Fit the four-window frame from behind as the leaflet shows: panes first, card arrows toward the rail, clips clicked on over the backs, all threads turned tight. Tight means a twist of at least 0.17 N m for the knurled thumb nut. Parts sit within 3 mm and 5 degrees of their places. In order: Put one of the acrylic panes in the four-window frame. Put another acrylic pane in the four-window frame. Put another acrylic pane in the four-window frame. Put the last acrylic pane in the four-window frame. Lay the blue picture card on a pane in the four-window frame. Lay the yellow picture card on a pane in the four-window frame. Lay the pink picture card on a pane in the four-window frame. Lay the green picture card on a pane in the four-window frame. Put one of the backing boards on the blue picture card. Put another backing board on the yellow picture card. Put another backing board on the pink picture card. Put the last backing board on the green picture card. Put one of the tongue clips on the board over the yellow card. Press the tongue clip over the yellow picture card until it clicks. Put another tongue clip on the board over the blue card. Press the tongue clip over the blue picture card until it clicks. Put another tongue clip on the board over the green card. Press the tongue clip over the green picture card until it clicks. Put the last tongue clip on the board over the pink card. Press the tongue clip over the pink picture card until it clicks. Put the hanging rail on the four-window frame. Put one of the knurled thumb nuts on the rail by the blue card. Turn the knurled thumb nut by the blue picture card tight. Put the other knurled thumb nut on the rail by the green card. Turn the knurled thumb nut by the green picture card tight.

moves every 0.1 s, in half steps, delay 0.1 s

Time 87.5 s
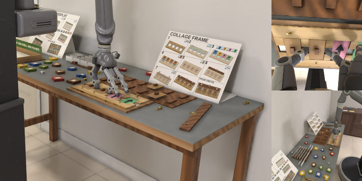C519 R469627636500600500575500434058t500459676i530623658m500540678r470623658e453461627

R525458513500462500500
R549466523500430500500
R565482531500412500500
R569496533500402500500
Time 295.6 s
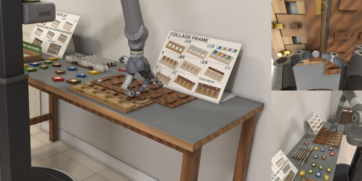C519 R510628620507599510553488584028t500473658i530622659m500525660r470625657e468468611

R500502500502394501500
R499502497502394501500
R499500497500394500500e500516478
R499500502500394500500
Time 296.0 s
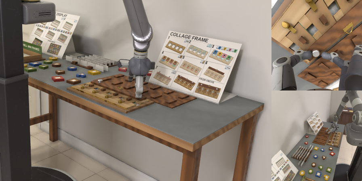C519 R509628620498599512484488598028t500473658i530622659m500525660r470625657e467472603

R500500504500394500500
R501500498500394500500
R499500497500394500500
R500500500500400500500
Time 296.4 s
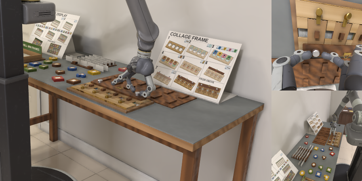C519 R509628620490599507417488554028t500473658i530622659m500525660r470625657e467475600

R499500502500416500500
R499500502498442499500
R499500502498472499500e501502498
hold
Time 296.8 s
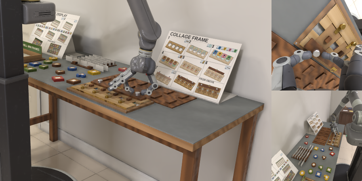C519 R509628620488599499401488492028t500473658i530622659m500525660r470625657e468477600

hold
hold
Rt500505500m500496500
hold
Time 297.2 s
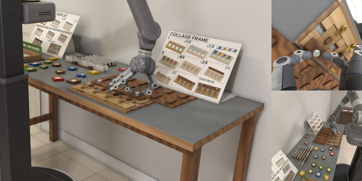C519 R509628620488599499401488491027t500474658i530622659m500524660r470625657e468477599

Rm500496500
Rt500498500m500496500
Rm500496500
Rt500500499i500502498m500499499
Rt500502499i500498501m500498499r500496503
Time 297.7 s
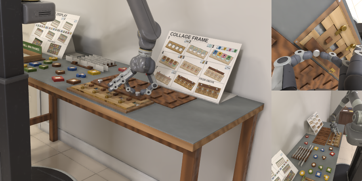C519 R509628620488599499401488491021t500475658i530622659m500519660r470625657e468477599

Ri500496503r500493506
R501500498500510500500t500503500i500496503m500497499r500493506
R501500498500536500500i500498501r500492506
R499500497500566500500r500495504
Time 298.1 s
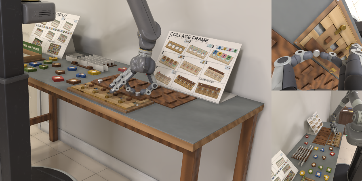C519 R509628620488599500401488504020t500477658i530612667m500519659r470616664e468477599

R499500497500590500500i500502498m500496499r500497502
R498500499500604500500t500502499i500504497r500496502
R499502502502608501500t500502499r500497502
R500502500500608500500r500496503
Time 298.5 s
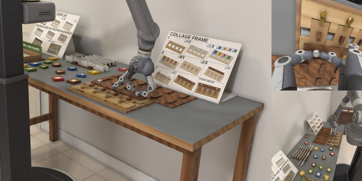C519 R509628620491599507423488563019t500477658i530609669m500518659r470611667e467475599

R500502500500608500500t500503499i500504497r500495503
R499502502500608500500r500497502
R500502500500608500500
R500502500500610500500r500499501
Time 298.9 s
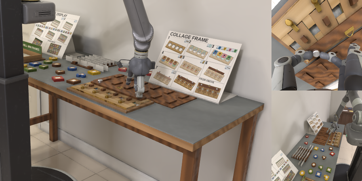C519 R509628620500599512506488599019t500477658i530610669m500519659r470608670e467471604

R500502500500610500500
R500502500500608500500r500500499
R500502500500606500500
R499502502498608499500r500500499
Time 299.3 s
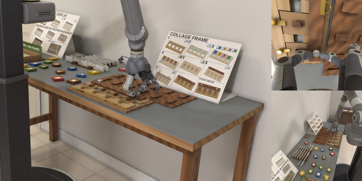C519 R510628620509599509572488569019t500477658i530610669m500519659r470606671e468468611

R500502500498608499500r500499501
R500502500499608502500
R500502500499608502500
R498502499500608500500e506510602
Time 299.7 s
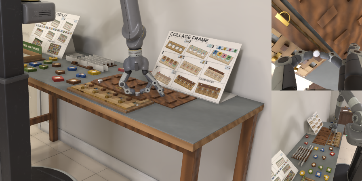C519 R510628619512599498598488482019t500477658i530610669m500519659r470606671e470467631

R498502499500608500500e501516611
R499502502499610502500
R499502502497610501500
R499502502497606501500
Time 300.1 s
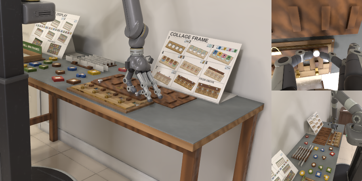C519 R509628619507599491560489421019t500477658i530610669m500519659r470606671e470470649

R500502500498604499500
R500504500500604500500
R500504500500604500500
R500502500499602502500
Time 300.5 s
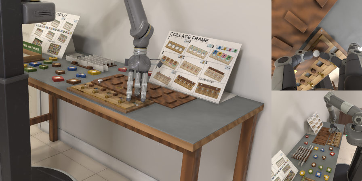C519 R509628619498599489484488402019t500477658i530610669m500519659r470606671e468482671

R499502502499604502500
R499504502500608500500
R499504502500608500500
R499504502499604502500
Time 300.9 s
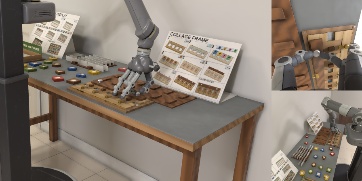C519 R509628619491599493417488445019t500477658i530610669m500519659r470606671e467493679

R499504502501588503500
R499504502502566501500
R499502502500536500500
R497502501500510500500
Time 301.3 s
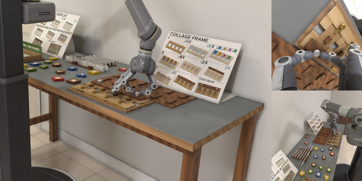C519 R509628619488599500401488503019t500478657i530610669m500519660r470606671e468500680

hold
hold
Rt500501499i500503498m500498499
R499504502500492500500t500501500i500501499m500499500
R499504502500470500500t500499500i500499500m500501500
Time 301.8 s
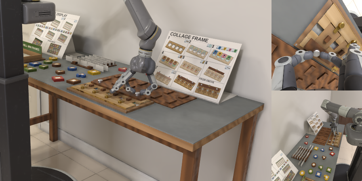C519 R509628619488599500401488503019t500477657i530610669m500519659r470606671e468500680

R497502501500444500500t500497500i500499501m500502500
R498502499499416502500t500496500i500498502m500504500
R500500500499396502500i500497502
R500500500500390500500i500501499r500501499
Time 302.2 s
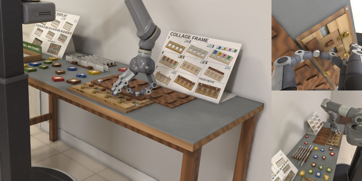C519 R509629619489599495408488464023t500475658i530610669m500521659r470606671e467497680

R500498500500392500500i500508494m500502500r500510493
R498500499500394500500i500511492m500501501r500514490
R499500502500394500500r500514490
R500498500500396500500i500513489r500510493
